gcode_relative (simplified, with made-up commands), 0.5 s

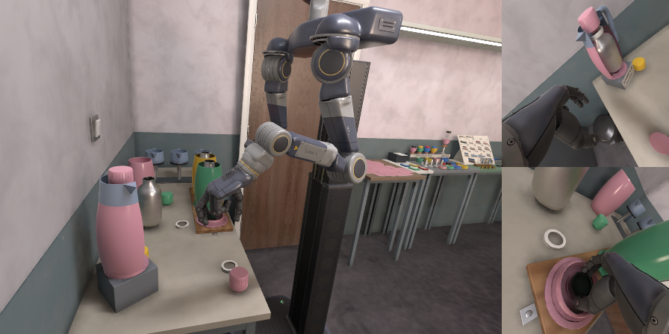R 325 -224 47, -7 -6 -100, 62 -79 0, 49, tips 15 14 124, 24 78 125, 6 78 125, -10 43 56, -22 42 51. L 380 305 312, 0 0 -100, -100 -1 0, 64, tips 15 -7 124, 24 -86 125, 7 -86 125, -10 -40 66, -21 -39 60. Base. Camera 493 908 635, -27 -92 -29, -96 26 8

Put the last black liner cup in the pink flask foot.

T1 G91 G1 X-2.4 Y-2.0 Z-3.1 A2.9 B-3.5 C0.0 S33.9
T2 G91 G1 X-0.3 Y-0.2 Z0.2 A0.0 B0.0 C0.0 S64.1
